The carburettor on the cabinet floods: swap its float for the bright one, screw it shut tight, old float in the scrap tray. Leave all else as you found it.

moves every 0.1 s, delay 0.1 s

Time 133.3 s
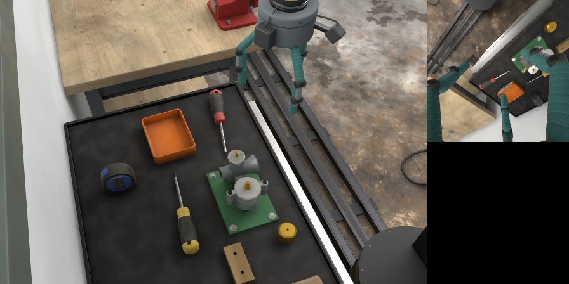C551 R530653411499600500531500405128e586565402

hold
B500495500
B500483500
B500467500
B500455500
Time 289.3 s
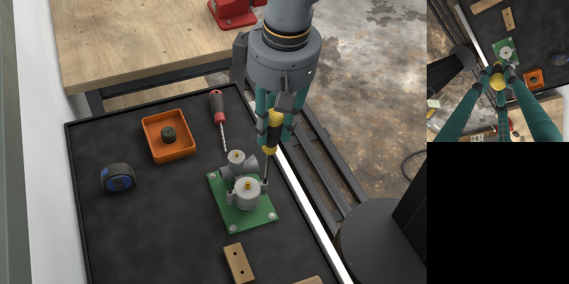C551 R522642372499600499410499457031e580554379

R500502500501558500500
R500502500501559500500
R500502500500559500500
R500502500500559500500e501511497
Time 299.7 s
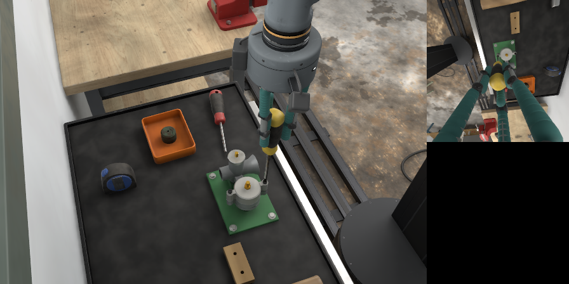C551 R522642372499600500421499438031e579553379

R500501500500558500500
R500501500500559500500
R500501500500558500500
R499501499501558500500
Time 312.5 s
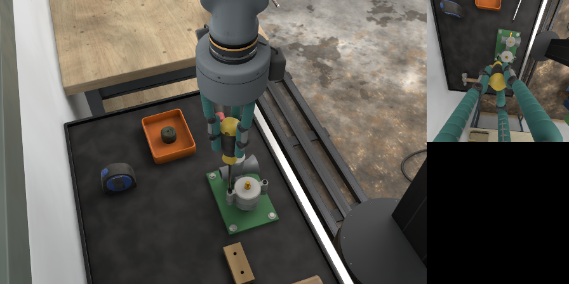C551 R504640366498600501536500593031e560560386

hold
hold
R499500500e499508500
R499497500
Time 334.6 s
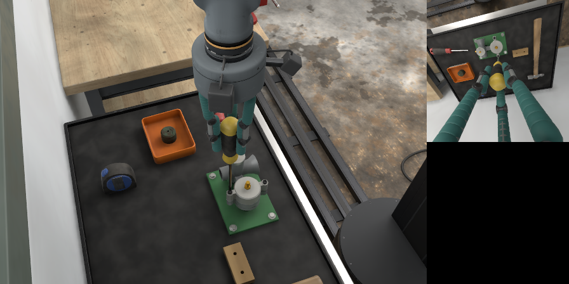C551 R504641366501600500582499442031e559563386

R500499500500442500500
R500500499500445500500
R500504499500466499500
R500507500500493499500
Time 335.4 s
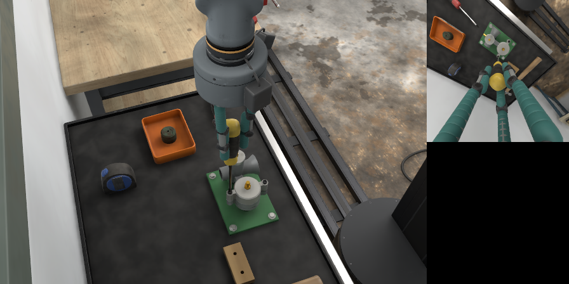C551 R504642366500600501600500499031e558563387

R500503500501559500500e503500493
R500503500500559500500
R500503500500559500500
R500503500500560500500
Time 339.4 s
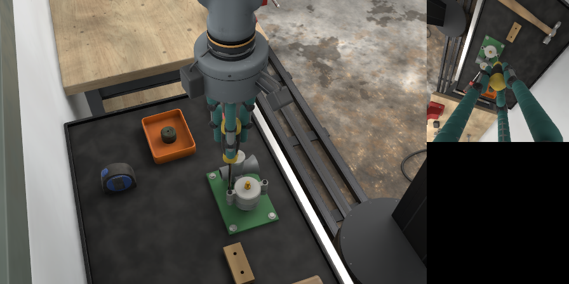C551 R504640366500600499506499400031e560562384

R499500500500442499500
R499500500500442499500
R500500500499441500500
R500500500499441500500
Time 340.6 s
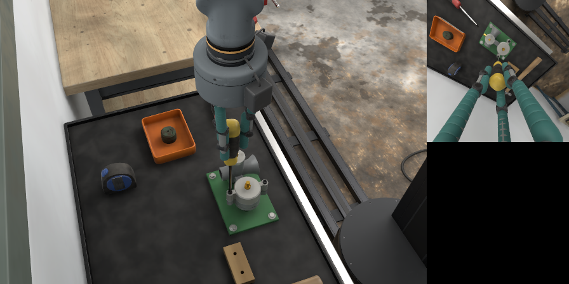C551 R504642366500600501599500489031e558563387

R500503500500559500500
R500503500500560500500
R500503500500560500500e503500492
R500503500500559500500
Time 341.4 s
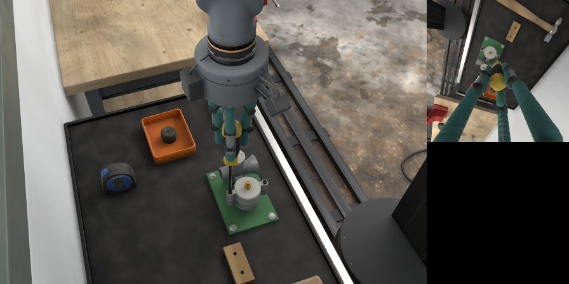C551 R504642366500600499469499405031e560563383

R500503499500560500500
R500503499501560500500
R499503499501560500500
R499503499501560500500
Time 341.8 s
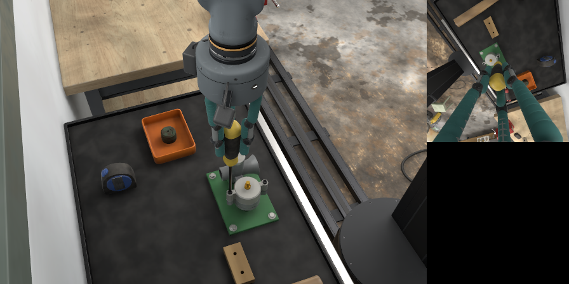C551 R504642366500600499406499465031e562565381

R499503499500559500500
R499503499500559501500
R499503499501560500500
R499503499501559500500
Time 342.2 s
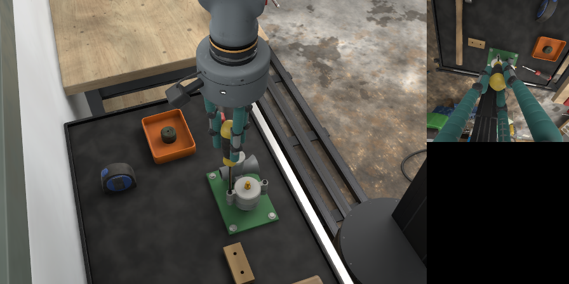C551 R504642366499600500413499550031e562568379

R499503500500559500500
R499503500500556500500e501513496
R499503500500535500500
R499503500500513500500
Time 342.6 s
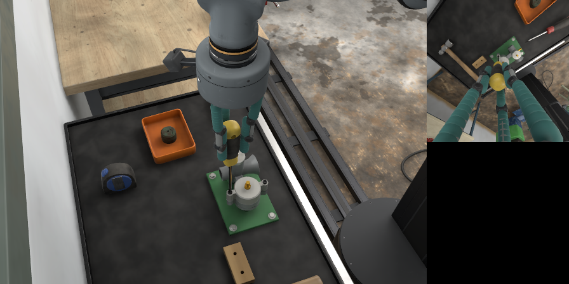C551 R504642366499600500471499596031e562571378

R500503500
hold
hold
R499498499
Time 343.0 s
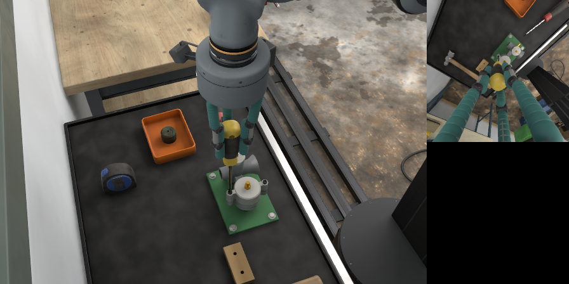C551 R504642366499600500482499598031e563571377

R499495499500496500500
R500494499500476500500
R501497500500455500500
R501499501500445500500
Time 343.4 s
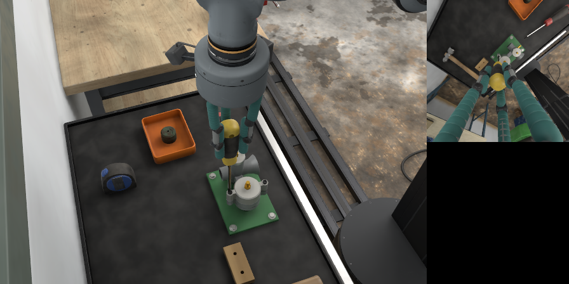C551 R504641365499600501467499594031e562570377

R501500501500443500500
R500499500500444500500
R500499500500444500500
R501500501499443499500
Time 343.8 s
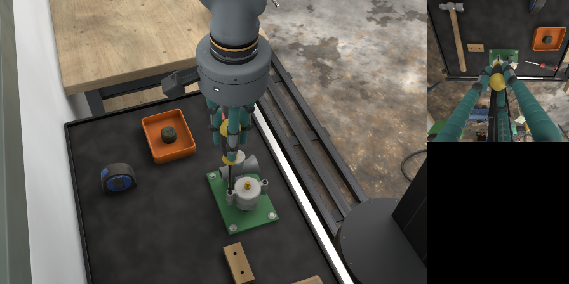C551 R504641365498600500408498538031e563566379

R500500501499443499500
R499499501499443500500
R500500501500443500500
R501500500500444500500
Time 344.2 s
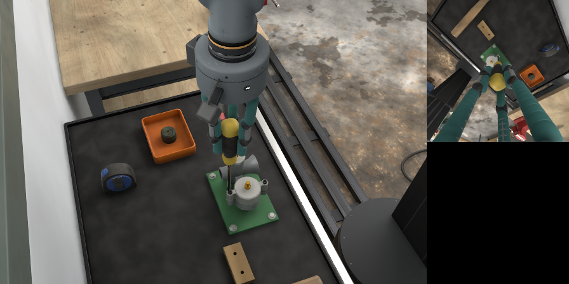C551 R504641366499600499411499454031e561563382

R500499500500443500500
R499499501499443499500
R500500501499443499500
R499501501500444500500
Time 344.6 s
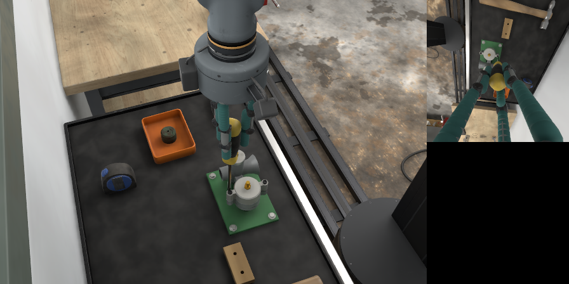C551 R504640366501600499488499401031e559562385

R500500500500443500500
R500499500500444499500
R500500500500443499500
R499500500500443500500
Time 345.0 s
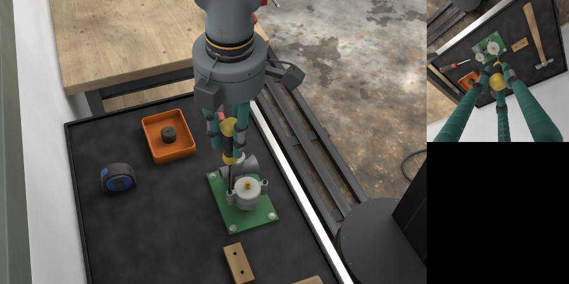C551 R504640366501600500559499419031e558563386

R500500500500444500500
R500500499500443500500
R500500499500445499500
R500500500500459499500
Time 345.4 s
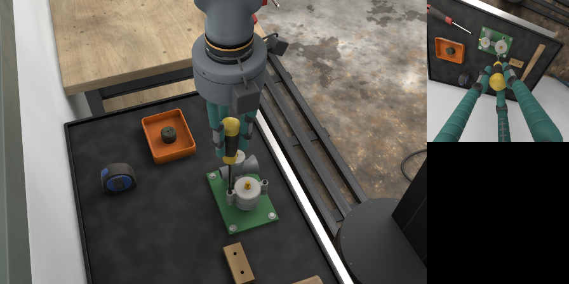C551 R504641366500600501600500503031e558564387

R499500500500475500500
R500500500500488500500
hold
hold
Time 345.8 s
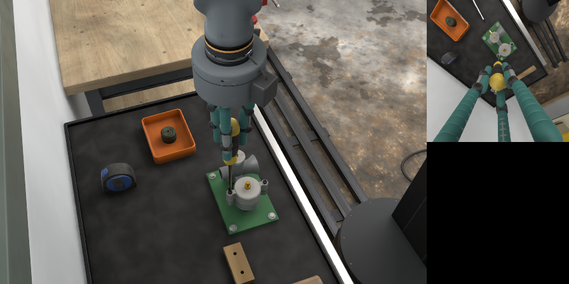C551 R504641366501600502594499535031e557565387

R500499500500500500500
hold
hold
R500500501499500501500
hold
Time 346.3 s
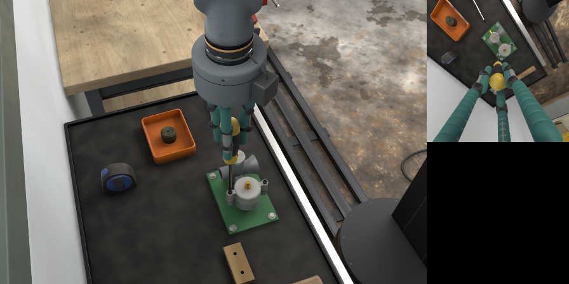C551 R504640366500600501594499535031e557564387

R500501501
R500502500
R500503500
R501504500
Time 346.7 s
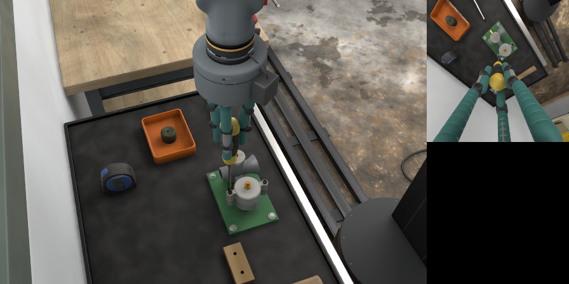C551 R503641366500600501594500535031e558563388

R501503500
hold
hold
R499503500500522500500
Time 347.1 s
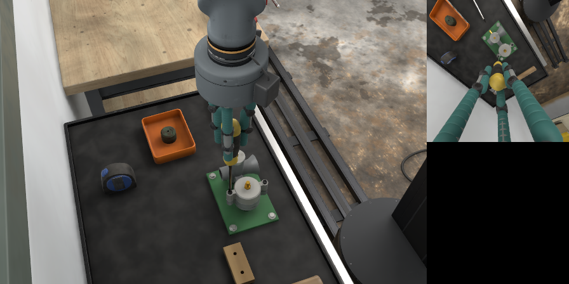C551 R504642366500600501594500535031e558563388

R499505500500545500500
R500505501500554500500
R500505501500555500500
R499505500500555499500
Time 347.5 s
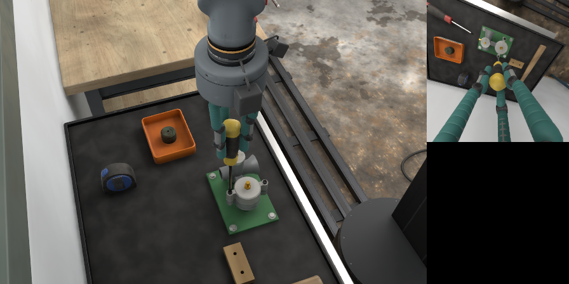C551 R504642366500600500593500462031e558563388

R499505500500555499500
R500505500500555500500
R501504500500554500500
R500504500500554500500
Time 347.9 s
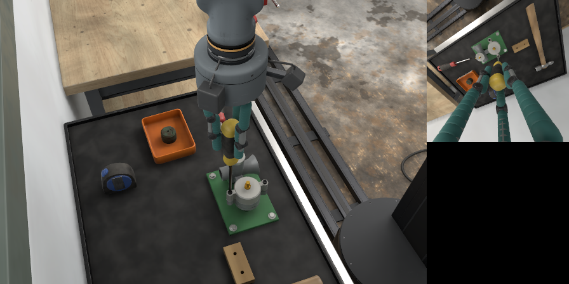C551 R504642367500600499535499406031e559562387

R500504499500555499500
R500504499500556500500e505500493
R500504499500553500500e505500493
R500505499500543500500e504500495
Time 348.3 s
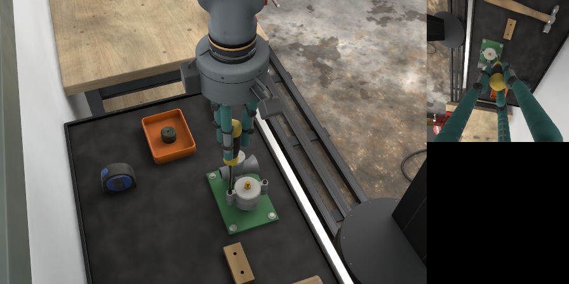C551 R505642367500600499464499407031e560562385

R499505499500533500500
R499505499500529500500
R499505499500528500500
R499505499500528500500
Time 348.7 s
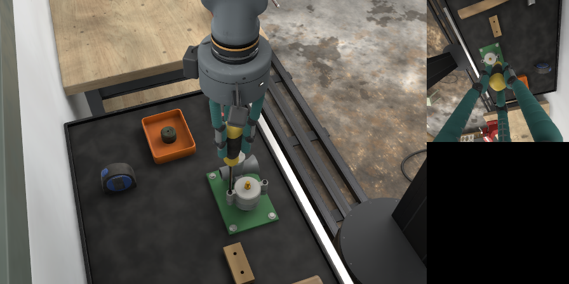C551 R505642366499600499424498436031e561562383

R499505499500528500500
R499505499500528500500
R499505499500528500500
R499505499500528500500
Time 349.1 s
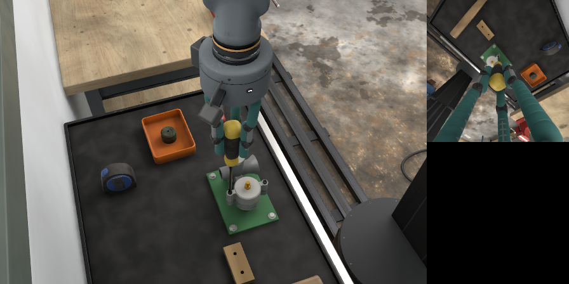C551 R505642366498600499404498472031e562562382

R498505499500528499500
R498505499500529499500
R499505500499528500500
R499505500499521500500
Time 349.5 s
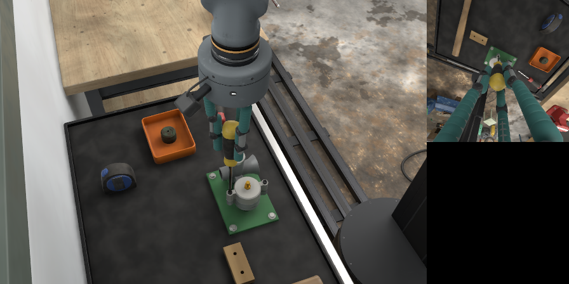C551 R505642366498600499401499517031e563563381

R499505499500515500500
R499505499500512500500
R499505499500511500500
R499505500500510499500
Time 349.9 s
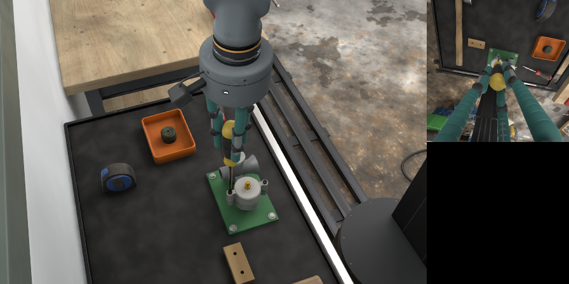C551 R505642366498600499405498532031e563563380

R499505500500510499500
R499505500500511500500
R499505500500511500500
R499505500500511500500
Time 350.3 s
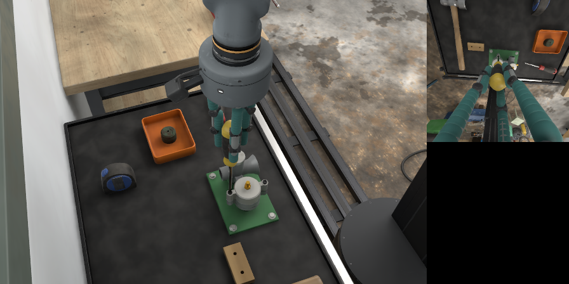C551 R505642366498600499411498546031e563564380

R499505500500512499500
R499505500500512499500
R499505500500511500500
R499500500500498500500
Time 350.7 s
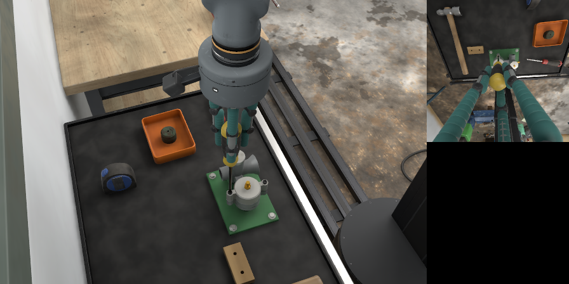C551 R504642366498600499418499557031e563564380

hold
hold
R500500500
hold
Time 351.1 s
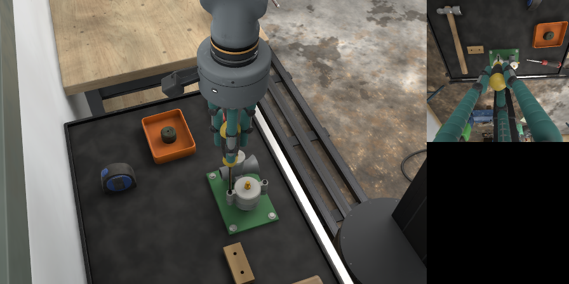C551 R504642366498600499416499554031e563564380

hold
R500496500
R500491501500496499500
R501483507499487498500
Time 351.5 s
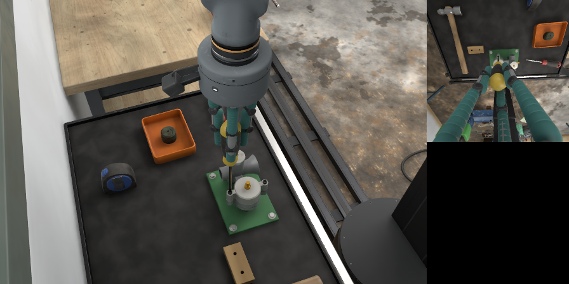C551 R504641366498600499415499553031e563564380

R502481515497476497500
R505488525495465495500
R508498532494457494500
R509507532492455495500
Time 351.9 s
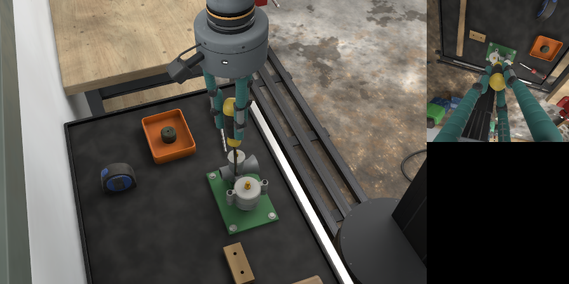C551 R506635373505600496401505514031e561561387

R507514527491454496500
R504525517490454496500
R501533508490458497500
R499535503491469498500
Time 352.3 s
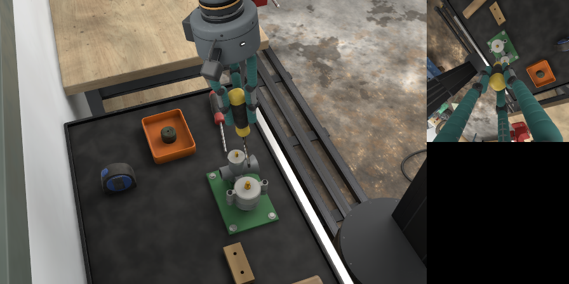C551 R509646384517598488420507440031e554565399

R500532501494480500500
R503527499497491501500
R504521498
R503517499
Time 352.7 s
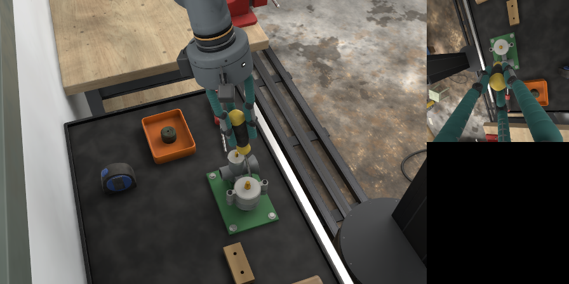C551 R509657384520597486432503427031e551569400

R501514500
R500509500500500500500
R500505500
hold
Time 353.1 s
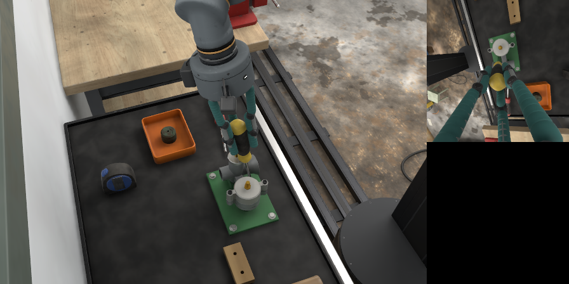C551 R510662383520597486432503427031e551571400

hold
R500501500500500500540
R500501500500500500540
R500501500500500500540
R500501500500500500540
R500501500500500500540
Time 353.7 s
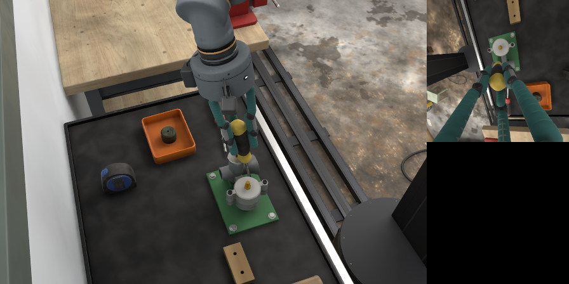C551 R510662383520597486432503427031e551571400

R500501500500500500540
R500500500500500500540
R500499500500500500540
hold
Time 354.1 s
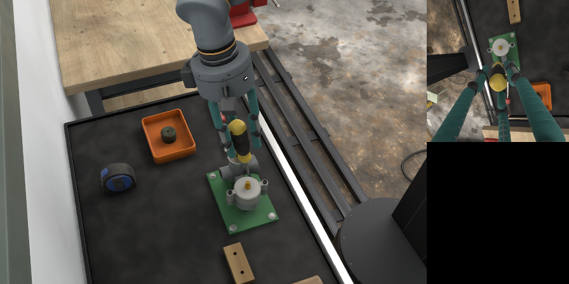C551 R510663383520597486432503427053e551571400

hold
hold
hold
hold
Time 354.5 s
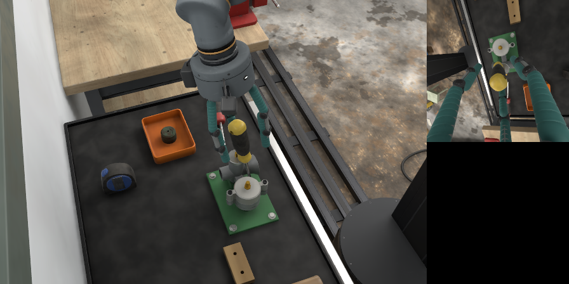C551 R510663383520597486432503427080e551571400

hold
R499498499499500504500
R498496498496501509500
R498493497494501514500
R499491497493502517500
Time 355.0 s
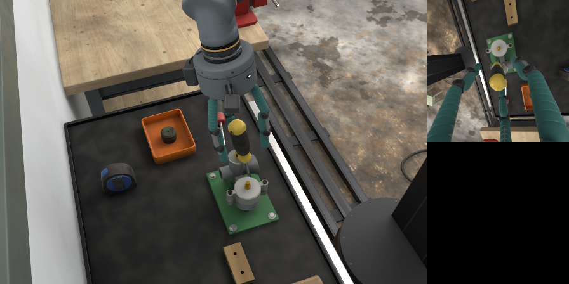C551 R509662383513598483432497427080e554566400

R500490497491502520500
R500490498490502522500
R501492500491503521500e533480501
R503494501493503519500e530491497
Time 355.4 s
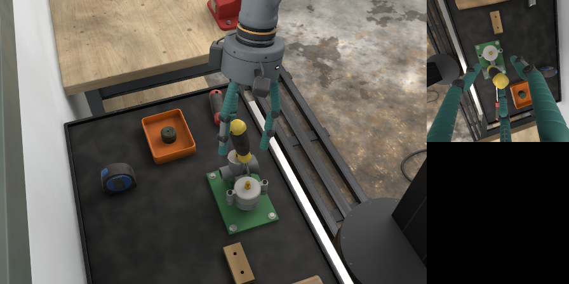C551 R509657382480593470436464432080e571549401

R505497499493502518500e528500497
R504498501493502519500
R504499503492502520500
R504500503492503521500
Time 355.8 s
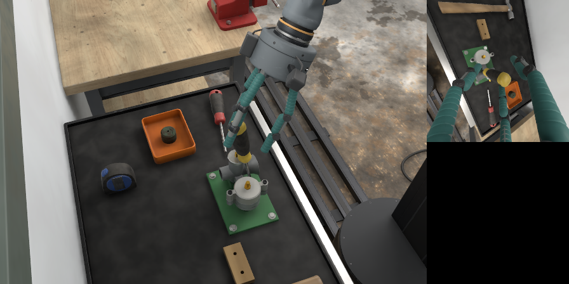C551 R511656381457582462446443438080e580550400

R503501503491503522500
R502502503491503523500e510530516
R501504504492503523500
R499507504492503522500
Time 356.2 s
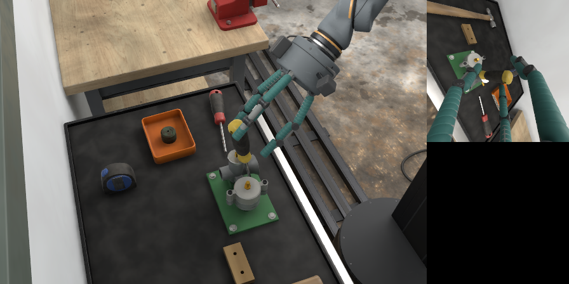C551 R513657382429554455469419450080e588565407

R499507502492503520500
R499505501493502518500
R498505500494501515500
R498504499495501511500
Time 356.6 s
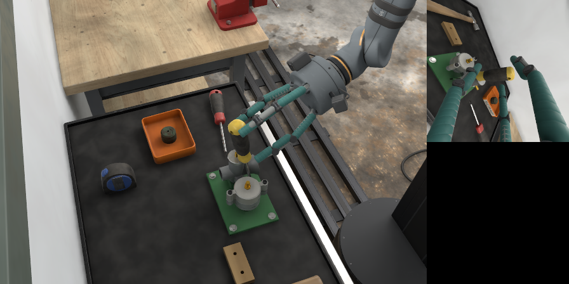C551 R513659383416527453493409460080e588584411

R499503499497501507500
R500501500498501504500
R500500500
R500500500500500500500
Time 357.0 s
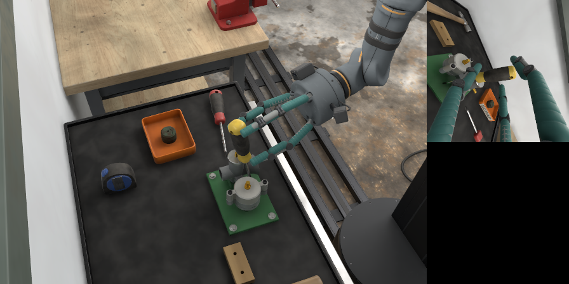C551 R512660383413517453501407464080e588590412

hold
R500500500500500500462
R499500500
R498500500500499500500
hold
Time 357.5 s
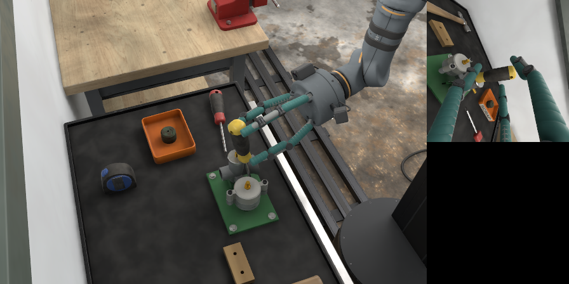C551 R512660383413517453501407464073e588591412

hold
hold
hold
hold
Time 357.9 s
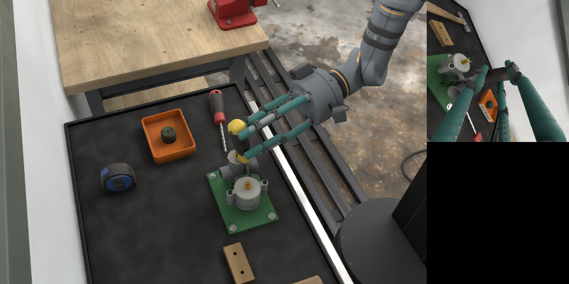C551 R512660383414517453502407464047e588591412

hold
R499489501
R498476502500500500504
R496464503
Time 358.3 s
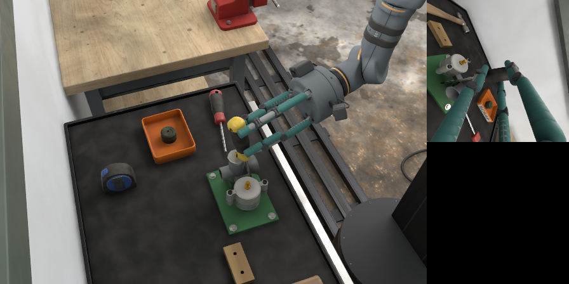C551 R511656383413517453501407464047e589586412

R494456502501499500500
R491452494505495499500
R488451485511491498500
R484457475517487497500
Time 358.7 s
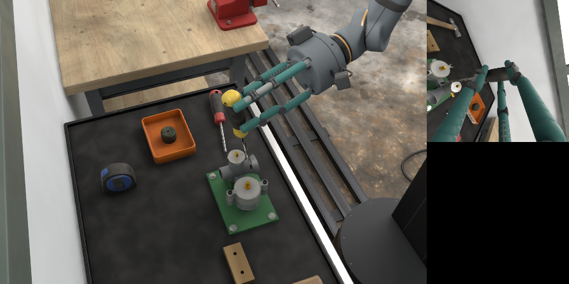C551 R507635381417523449502410456047e593565408

R479466469522483496500
R472484469525482496500
R467501472526482496500
R469515473525482496500
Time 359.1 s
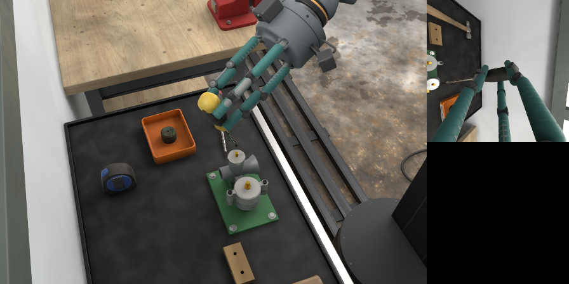C551 R498627369433546442510428431046e591554400

R473523475525483496500
R478529476525482496500
R482535478525482496500
R486544482525482496500
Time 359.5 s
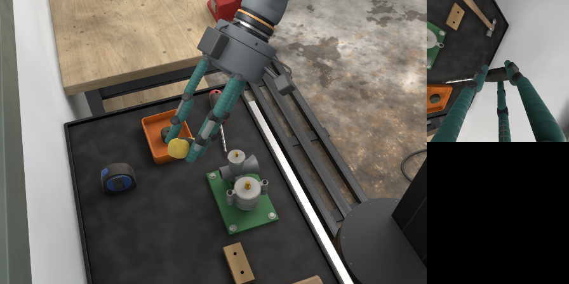C551 R485639358455575451529461413046e571558392

R490551485525482496500
R496555489524483496500
R502557491522484497500
R507558494520485497500
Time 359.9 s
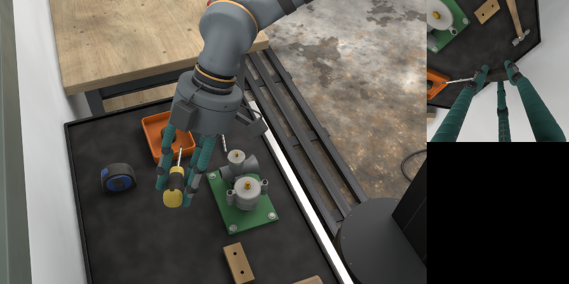C551 R482662353471592472551490414046e557572383

R509556497518487496500
R508550500515489497500
R506544502513491498500
R504537502509493498500
